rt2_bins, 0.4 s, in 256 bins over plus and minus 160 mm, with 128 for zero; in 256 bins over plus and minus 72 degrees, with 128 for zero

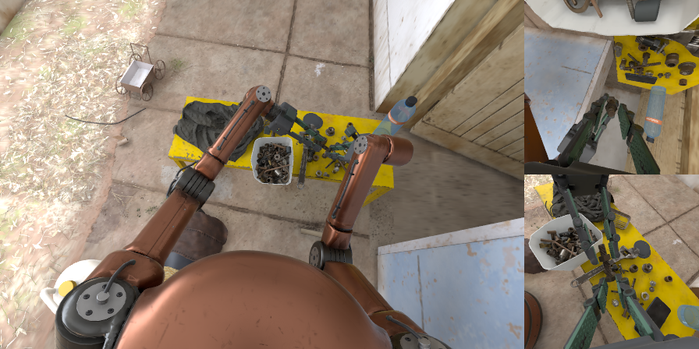R 687 -186 613, 37 37 -85, 91 -35 24, 20. L 708 -123 627, -23 -87 -43, 97 -22 -6, 31. Camera 250 8 1421, 36 5 -93, 15 -99 0

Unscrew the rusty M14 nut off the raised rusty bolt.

0 128 128 128 128 128 128 254 128 128 128 123 48 89 197
